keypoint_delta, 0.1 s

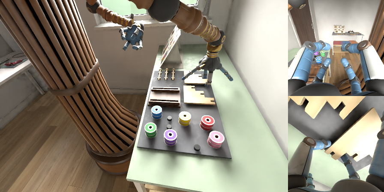R 352 574 746, 0 100 0, 18 0 98, 52, tips 0 -35 179, 146 0 157, 0 36 179, -146 0 157. L -121 295 822, -18 0 -98, -70 -71 12, 55, tips 0 38 179, 37 0 179, 0 -37 179, -37 0 179. Base. Camera 602, -7 66 75, 99 11 0

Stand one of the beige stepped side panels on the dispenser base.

R500500500503500518497500482t500504498i497500503m500493497r503500503 L500500500497497500503503499t500500500i500500500m500500500r500500500 B500500500
